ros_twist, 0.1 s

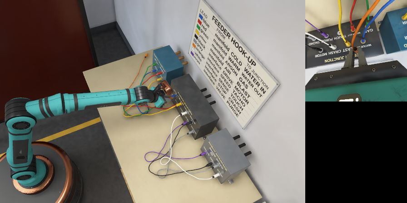R 935 -301 170, 75 -15 -65, 20 98 0, 12. Camera 374 -826 1352, 34 40 -85, 79 -62 3

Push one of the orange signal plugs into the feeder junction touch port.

twist: {linear: {x: 0.016, y: -0.120, z: -0.212}, angular: {x: 0.03, y: 0.00, z: -0.05}}
gripper: {position: 0.000}
